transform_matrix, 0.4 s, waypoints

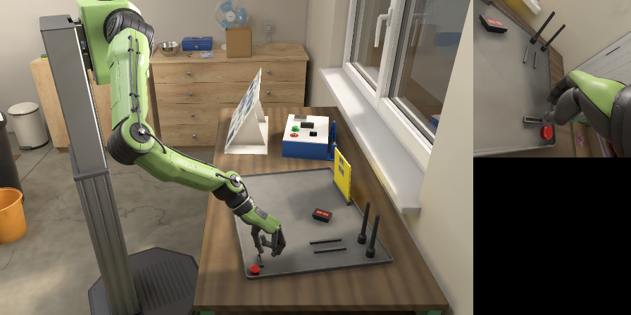R 290 -573 59, -6 -20 -98, 77 -64 8, 22, tips 15 28 124, 23 65 125, 7 65 125, -10 40 66. Base. Camera -114 -1283 825, 35 79 -49, 91 -42 -2
matrix: 0.641 0.765 -0.060 0.290 0.744 -0.638 -0.199 -0.573 -0.191 0.083 -0.978 0.059; gripper: 0.022; thumb: 0.015 0.028 0.124; index: 0.023 0.065 0.125; middle: 0.007 0.065 0.125; ring: -0.010 0.040 0.066
base: 0.000 0.000 0.000

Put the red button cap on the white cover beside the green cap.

matrix: 0.290 0.955 -0.062 0.249 0.947 -0.295 -0.126 -0.484 -0.139 -0.022 -0.990 0.049
